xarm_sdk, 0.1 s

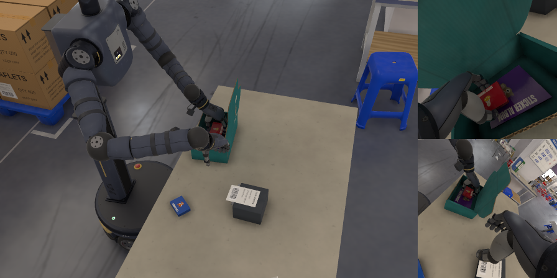R 561 -297 216, 0 0 -100, 26 97 0, 59, tips 15 10 124, 21 84 126, 4 84 125, -12 85 121, -27 87 109. L 499 19 40, 0 0 -100, -100 1 0, 54, tips 15 -12 125, 24 -81 125, 6 -81 125, -10 -43 56, -22 -42 51. Base. Camera 831 -1212 1264, -21 68 -71, 97 22 -7
right.set_servo_cartesian([561.1, -296.9, 216.3, 179.9, 0.2, 164.9])
right.set_gripper_position(526)
right.move_thumb(14.7, 9.6, 124.5)
right.move_index(21.2, 83.9, 125.5)
right.move_middle(4.0, 84.1, 125.1)
right.move_ring(-12.1, 84.8, 121.2)
right.move_little(-27.4, 86.6, 109.5)
left.set_servo_cartesian([498.7, 19.2, 40.4, 179.9, 0.0, -90.5])
left.set_gripper_position(474)
left.move_thumb(15.2, -12.5, 124.6)
left.move_index(23.7, -81.1, 125.4)
left.move_middle(6.4, -80.9, 125.4)
left.move_ring(-10.1, -43.4, 55.7)
left.move_little(-21.9, -42.1, 50.6)
base.move(0.0, 0.0, 0.0)

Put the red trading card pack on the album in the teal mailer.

right.set_servo_cartesian([561.1, -296.6, 216.4, 179.9, 0.2, 164.9])
right.set_gripper_position(529)
right.move_thumb(14.8, 9.4, 124.5)
right.move_index(21.1, 83.8, 125.5)
right.move_middle(4.1, 84.0, 125.0)
right.move_ring(-12.1, 84.9, 121.2)
right.move_little(-27.3, 86.6, 109.5)
left.set_servo_cartesian([498.6, 19.5, 28.6, 180.0, -0.1, -90.5])
left.set_gripper_position(346)
left.move_thumb(16.1, -24.1, 123.6)
left.move_index(22.8, -75.9, 124.7)
left.move_middle(6.3, -74.3, 124.3)
left.move_ring(-10.2, -43.6, 55.6)
left.move_little(-21.5, -42.1, 50.5)
base.move(0.1, 0.0, 0.0)
